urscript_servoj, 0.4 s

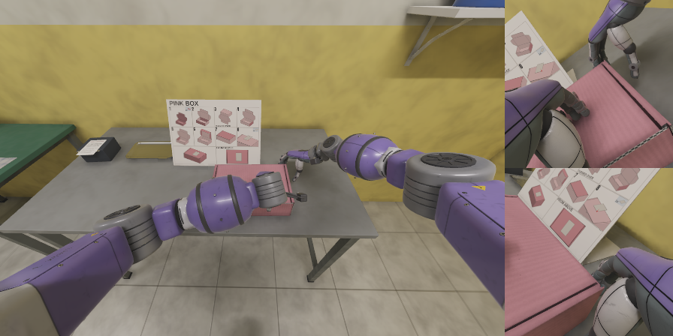R joints 91 28 -104 43 -38 34 134, 636 -150 60, -8 26 -96, 83 55 8, 69, tips 15 4 124, 21 88 125, 3 89 125, -13 90 122. L joints 67 13 -75 97 10 -85 74, 495 -57 92, 9 0 -100, -100 2 -9, 91, tips 15 5 124, 21 -99 125, 4 -103 124, -13 -98 122. Torso joints 487. Base. Head 0 45. Camera 137 0 581, 71 0 -71, 0 -100 0
servoj([1.5846, 0.4873, -1.8162, 0.7545, -0.6687, 0.5884, 2.3413]) # right
rq_move(72) # right
set_thumb([0.015, 0.004, 0.124]) # right
set_index([0.021, 0.088, 0.125]) # right
set_middle([0.003, 0.089, 0.125]) # right
set_ring([-0.013, 0.090, 0.122]) # right
servoj([1.1768, 0.2249, -1.3109, 1.6888, 0.1768, -1.4872, 1.2879]) # left
rq_move(13) # left
set_thumb([0.015, 0.005, 0.124]) # left
set_index([0.021, -0.099, 0.125]) # left
set_middle([0.004, -0.103, 0.124]) # left
set_ring([-0.013, -0.098, 0.122]) # left
set_torso([0.487])
set_base([0.000, 0.000, 0.0000])
set_head([-0.0021, 0.7844])

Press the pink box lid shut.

servoj([1.5917, 0.4798, -1.8089, 0.7265, -0.6647, 0.6128, 2.3329]) # right
rq_move(95) # right
set_thumb([0.015, 0.011, 0.124]) # right
set_index([0.021, 0.082, 0.125]) # right
set_middle([0.004, 0.082, 0.125]) # right
set_ring([-0.013, 0.084, 0.122]) # right
servoj([1.2042, 0.2398, -1.3083, 1.7168, 0.2232, -1.5125, 1.2868]) # left
rq_move(52) # left
set_thumb([0.015, -0.004, 0.124]) # left
set_index([0.021, -0.091, 0.125]) # left
set_middle([0.004, -0.093, 0.126]) # left
set_ring([-0.013, -0.092, 0.122]) # left
set_base([0.000, 0.000, 0.0001])
